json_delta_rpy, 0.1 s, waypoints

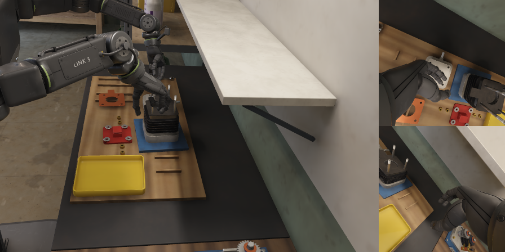R 490 -282 284, 0 0 -100, 98 20 0, 47, tips 13 10 104, 20 68 106, 6 69 105, -8 34 55, -18 33 50. L 581 177 160, -25 -83 -50, -50 -33 80, 22, tips 12 -22 104, 20 -56 106, 5 -56 105, -8 -34 55, -18 -33 50. Base. Camera 370 -1063 751, 24 81 -54, 97 -22 10

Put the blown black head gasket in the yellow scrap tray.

{"right": {"position": {"x": 0.0, "y": 0.3, "z": 0.0}, "rotation": {"roll": 0.0, "pitch": 0.0, "yaw": -0.2}, "thumb": {"thumb_x": 0.1, "thumb_y": -0.7, "thumb_z": 0.0}, "index": {"index_x": 0.1, "index_y": 0.5, "index_z": 0.0}, "ring": {"ring_x": 0.0, "ring_y": 0.0, "ring_z": 0.1}, "little": {"little_x": 0.3, "little_y": 0.1, "little_z": -0.7}}, "left": {"position": {"x": -3.2, "y": -19.3, "z": -7.8}, "rotation": {"roll": -8.1, "pitch": 9.0, "yaw": 8.1}, "thumb": {"thumb_x": -0.1, "thumb_y": 0.2, "thumb_z": 0.0}, "index": {"index_x": 0.0, "index_y": -0.2, "index_z": 0.0}, "middle": {"middle_x": 0.0, "middle_y": 0.1, "middle_z": 0.0}, "ring": {"ring_x": 0.0, "ring_y": 0.0, "ring_z": 0.1}, "little": {"little_x": 0.2, "little_y": 0.0, "little_z": 0.1}}, "base": {"forward": 0.0, "left": -0.1, "turn_left": 0.0}}
